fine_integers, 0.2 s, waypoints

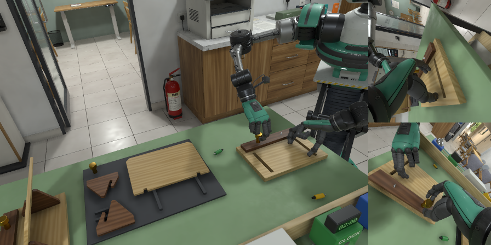R 569 -242 74, 0 0 -100, 54 84 0, 30, tips 15 25 124, 24 69 125, 6 69 125, -10 40 66, -21 39 60. L 528 -94 34, 50 -30 -81, 44 90 -6, 68, tips 13 -7 124, 22 -90 125, 7 -89 125, -10 -40 65, -21 -39 59. Base. Camera 1355 -27 665, -68 -48 -55, -53 84 -8
56934,-24240,7368,-8817,-30135,70,2959,1508,2461,12439,2386,6920,12522,619,6920,12510,-988,4014,6580,-2147,3885,5974,52769,-9423,3443,5438,24779,-2581,6771,1253,-666,12394,2163,-9002,12530,661,-8871,12504,-1012,-4035,6482,-2102,-3947,5862,0,0,0

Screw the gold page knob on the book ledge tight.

57031,-24163,7343,-2010,-31343,8,2887,1516,2557,12440,2382,6859,12520,673,6976,12509,-996,4019,6487,-2129,3897,5938,52787,-9248,2766,5495,24840,-2409,6816,1506,-633,12507,2319,-8806,12595,659,-8891,12506,-1013,-4001,6380,-2096,-3953,5831,73,-4,-2
